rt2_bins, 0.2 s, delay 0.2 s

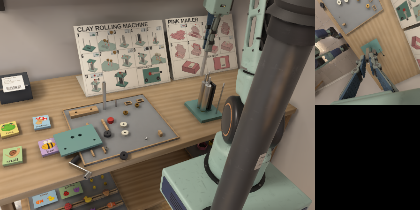R 457 -205 316, 1 1 -100, 96 -29 0, 12. Base. Camera -280 430 698, 70 -43 -57, -47 -88 9

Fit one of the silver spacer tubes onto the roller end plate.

0 115 104 123 128 128 128 255 128 128 128
